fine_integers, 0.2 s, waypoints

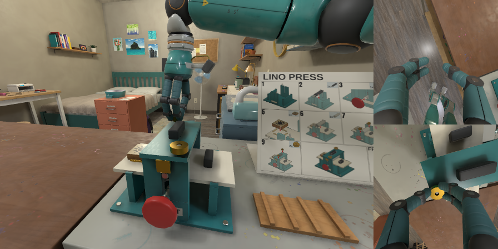R 538 -230 165, 0 6 -100, -59 81 5, 16, tips 0 -16 144, 12 13 145, -12 20 146. L 424 279 219, 38 17 -91, 41 -91 0, 27, tips 0 22 146, 12 -21 147, -12 -21 147. Base. Head -31 19. Camera 187 -48 270, 82 -48 -32, -51 -86 0
53774,-23017,16478,-9679,29661,872,1563,0,-1648,14395,1151,1275,14517,-1152,1974,14599,42416,27903,21924,-29201,-6267,-6395,2650,0,2243,14590,1151,-2140,14697,-1151,-2094,14660,0,0,0,-5342,3264

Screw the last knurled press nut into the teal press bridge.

53857,-22350,16479,-2068,30935,850,72,0,961,13039,1152,-116,13948,-1152,-1024,13124,42494,28005,21857,-29209,-6270,-6387,2644,0,2181,14546,1152,-2152,14692,-1151,-2053,14618,5,15,-1,-5324,3264
